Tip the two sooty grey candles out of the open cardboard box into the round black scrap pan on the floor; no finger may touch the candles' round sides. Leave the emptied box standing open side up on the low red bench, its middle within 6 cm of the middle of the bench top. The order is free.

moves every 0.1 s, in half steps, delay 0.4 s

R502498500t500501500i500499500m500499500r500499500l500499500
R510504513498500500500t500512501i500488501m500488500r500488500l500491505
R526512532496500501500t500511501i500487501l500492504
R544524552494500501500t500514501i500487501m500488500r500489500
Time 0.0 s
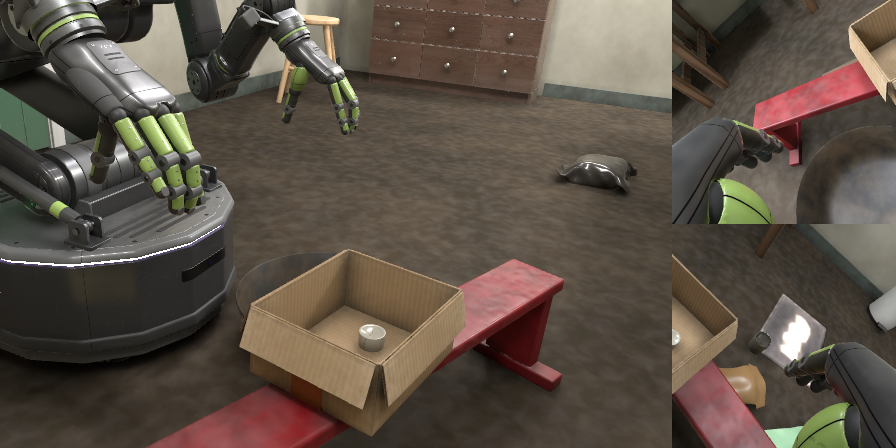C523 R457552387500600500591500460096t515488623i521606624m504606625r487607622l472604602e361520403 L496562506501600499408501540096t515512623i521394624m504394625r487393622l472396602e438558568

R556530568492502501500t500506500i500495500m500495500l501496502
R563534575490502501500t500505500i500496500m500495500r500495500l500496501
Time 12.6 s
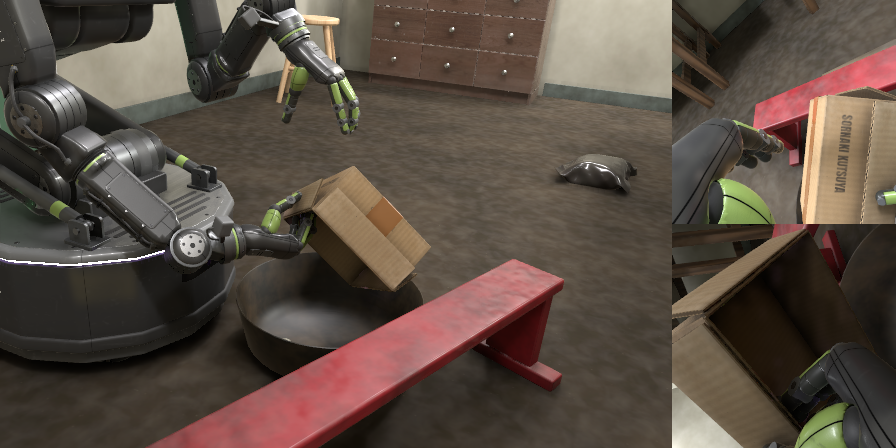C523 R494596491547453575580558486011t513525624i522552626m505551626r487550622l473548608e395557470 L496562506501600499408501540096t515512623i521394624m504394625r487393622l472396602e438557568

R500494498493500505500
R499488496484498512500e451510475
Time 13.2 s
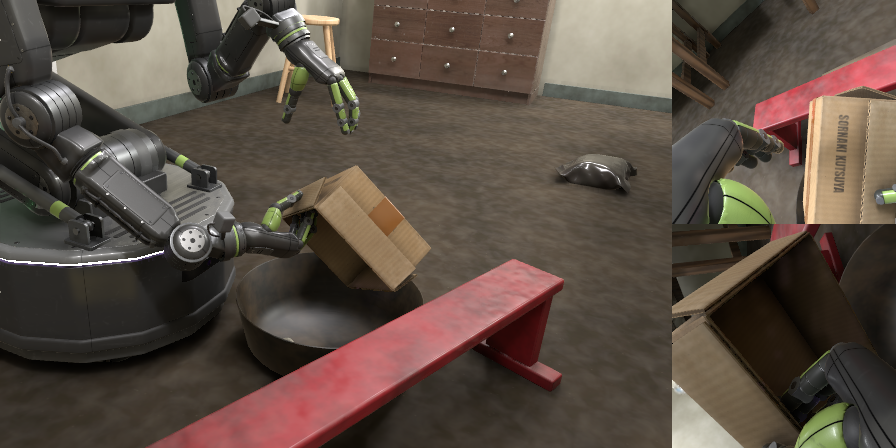C523 R494596491548457576579560484011t514525624i521552626m505551626r488549622l473548608e393558470 L496562506501600499408501540096t515512623i521394624m504394625r487393622l472396602e438557568

R501480494480498517500e506472396
R499484494486498514500e517472416
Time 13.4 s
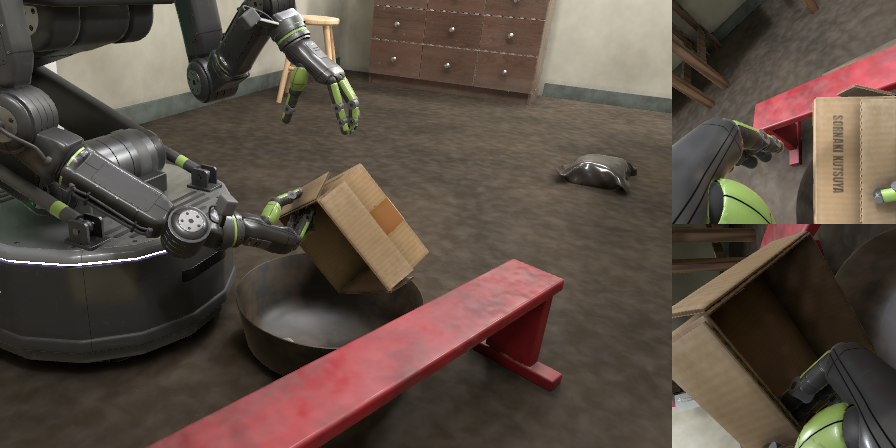C523 R494594491551471581572566478011t514525624i521552626m505551626r488549622l473548608e384559461 L496562506501600499408501540096t515512623i521394624m504394625r487393622l472396602e438558568

R498486498488496513500e510482455
R500484498484494514500e499498494
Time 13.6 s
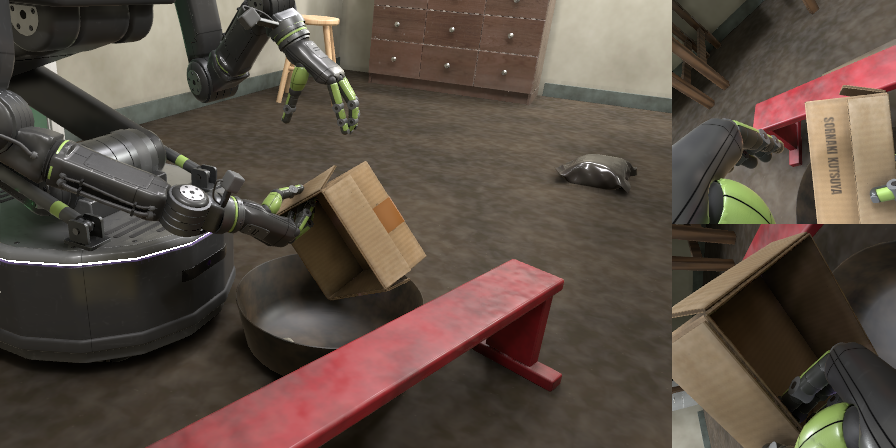C523 R494593491552482583567569473011t514525624i521552626m505551626r488549622l473548608e382558456 L496562506501600499408501540096t515512623i521394624m504394625r487393622l472396602e438558568

R503482494477494519500e494508515
R504480488473496523500e502506514
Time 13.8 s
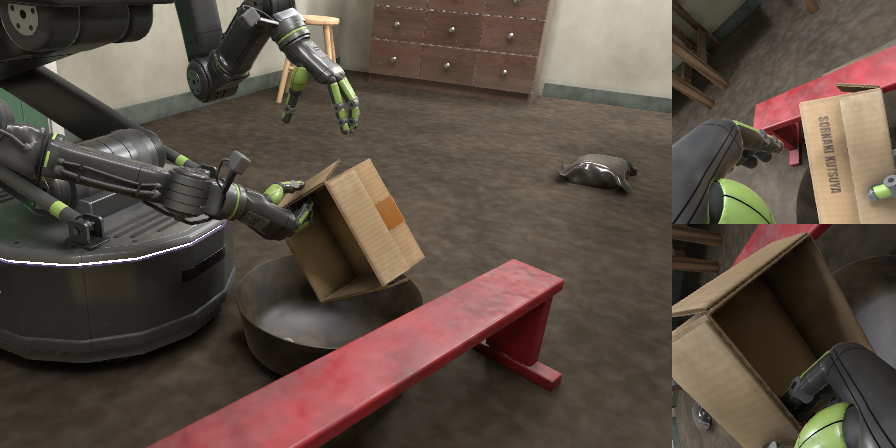C523 R494591490552491585563570468012t514525624i521552626m505551626r487549622l473548608e382555444 L496562506501600499408501540096t515512623i521394624m504394625r487393622l472396602e438557568

R502478482473496525500
R502478482473494523500t505537485r501496499
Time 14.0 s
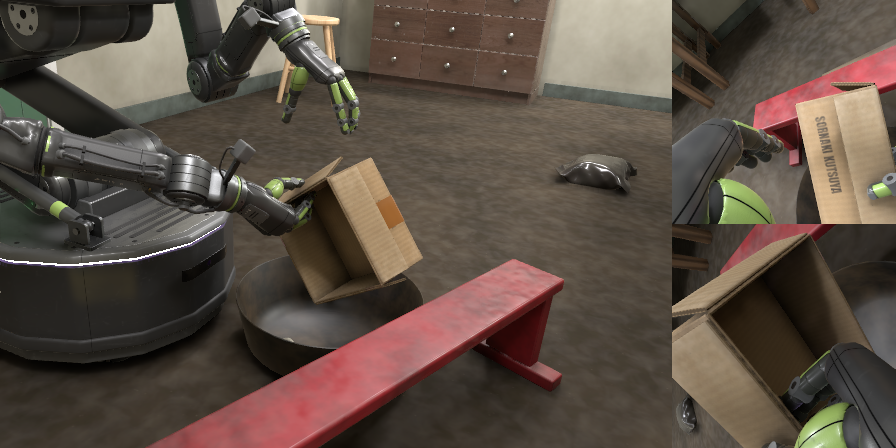C523 R493590490551498586561572466012t514525624i521552626m505551626r487549622l473548608e383553439 L496562506501600499408501540096t515512623i521394624m504394625r487393622l472396602e438557568

R502478484471490520500
R502478482471490520500
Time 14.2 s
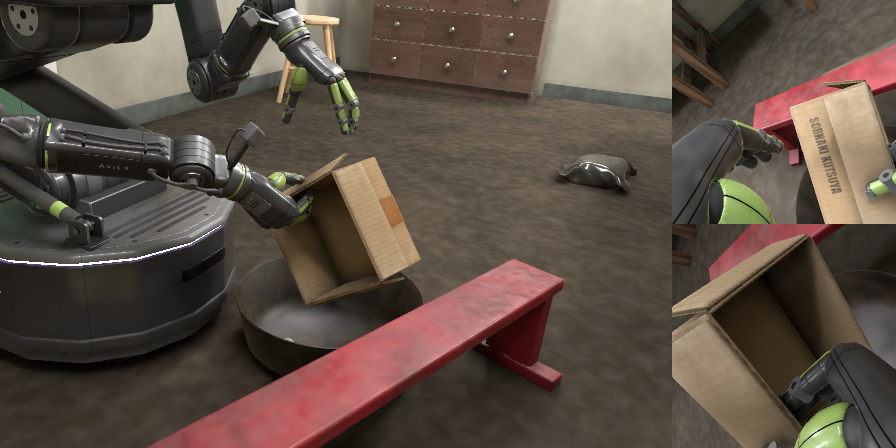C523 R494588489548514586554573458012t514525624i521552626m505551626r487549622l473548608e383554441 L496562506501600499408501540096t515512623i521394624m504394625r487393622l472396602e438558568

R503478478471490520500
R503478478471488520500
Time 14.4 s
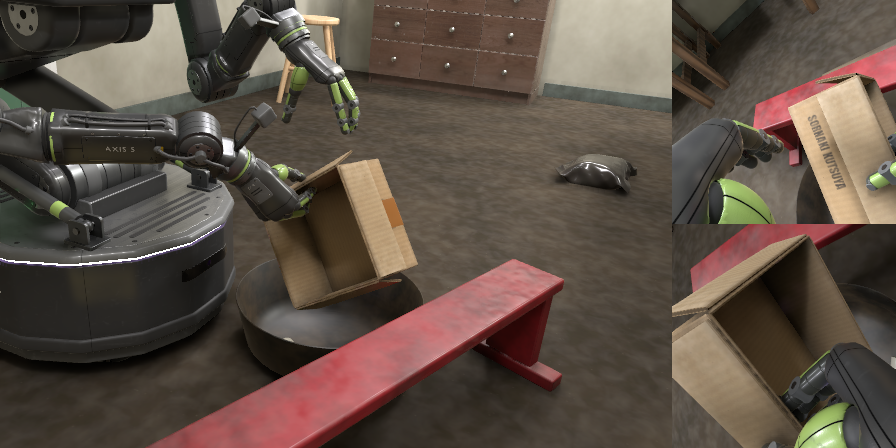C523 R493586487545527585548573452012t514525624i521552626m505551626r487549622l473548608e385553440 L496562506501600499408501540096t515512623i521394624m504394625r487393622l472396602e438558568

R501480476471488520500
R501480474471488520500
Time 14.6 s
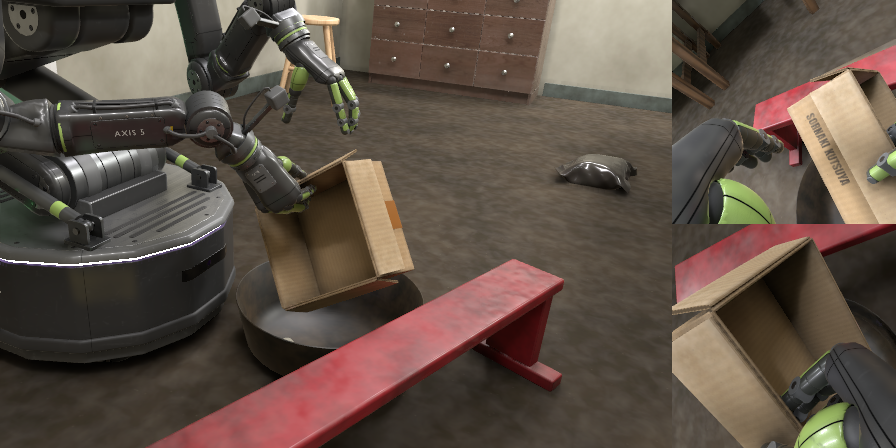C523 R493585485540537584545572447012t515525624i521552626m505551626r487549622l473548608e387553439 L496562506501600499408501540096t515512623i521394624m504394625r487393622l472396602e438558568

R501480474471486518500
R502480470472486516500
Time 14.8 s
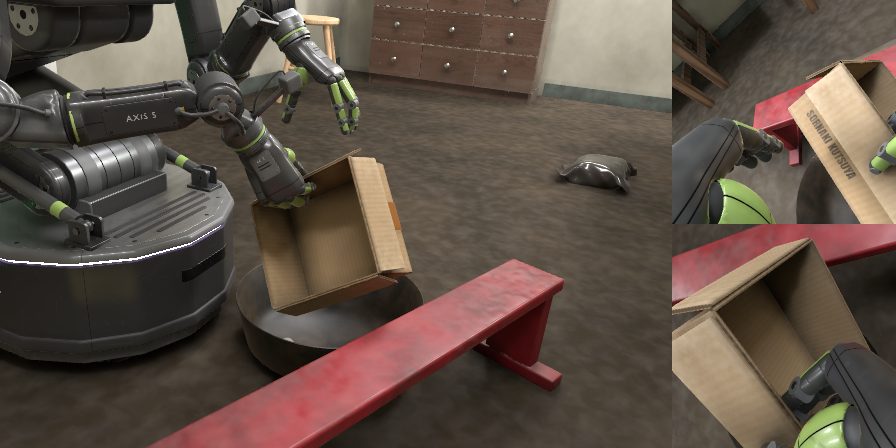C523 R493583483534549580542569441012t515525624i521552626m505551626r487549622l473548608e392551437 L496562506501600499408501540096t515512623i521394624m504394625r487393622l472396602e438558568

R502482466470486516500
R501484464470486516500
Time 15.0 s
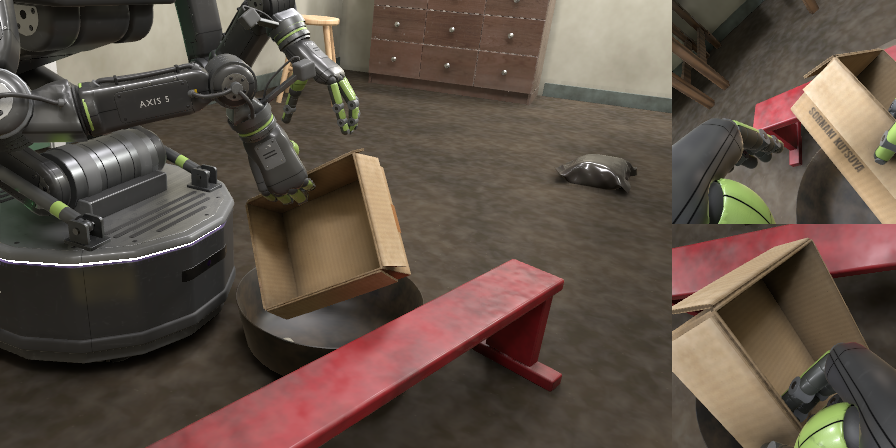C523 R493582480526560576539565435012t515525624i521552626m505551626r487549622l473548608e397549435 L496562506501600499408501540096t515512623i521394624m504394625r487393622l472396602e438558568

R501484462470484516500t505538484r501495498
R501486460470484514500
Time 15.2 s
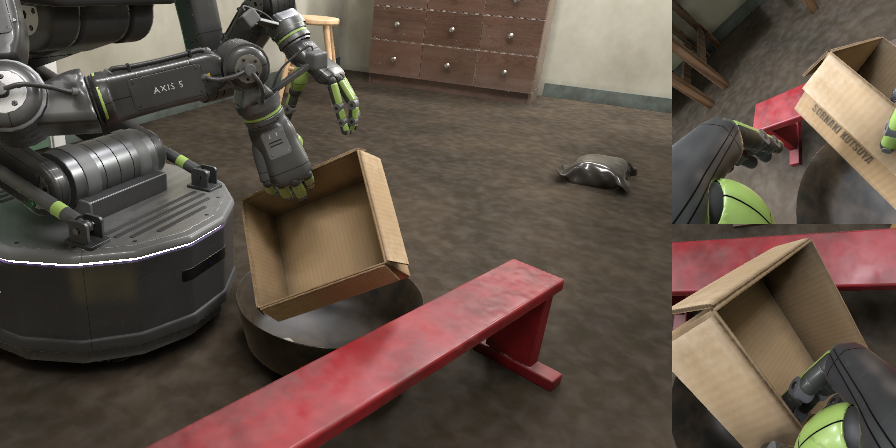C523 R493580476518569570538560430012t515525624i521552626m505551626r487549623l473548608e402546433 L496562506501600499408501540096t515512623i521394624m504394625r487393622l472396602e438558568

R500488456468484512500e533466482
R498490453468482512500
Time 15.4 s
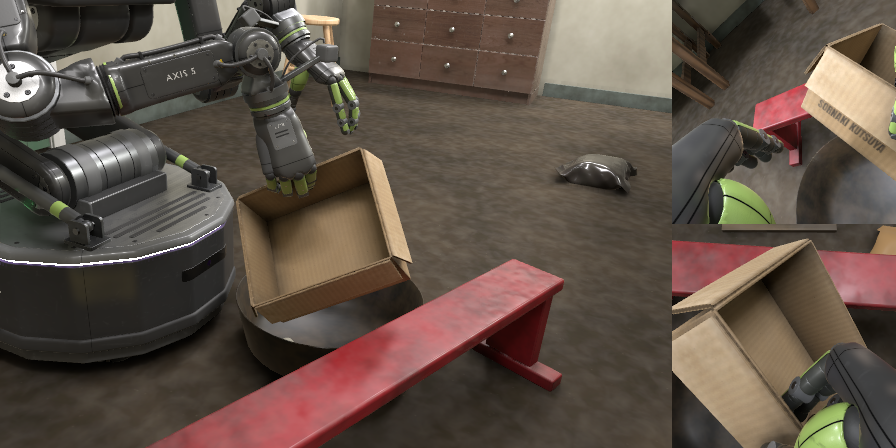C523 R493578472510578562538554425012t515525624i521552626m505551626r487549623l473548608e407543432 L496562506501600499408501540096t515512623i521394624m504394625r487393622l472396602e438558568

R499490449468482512500
R499494449470482510500
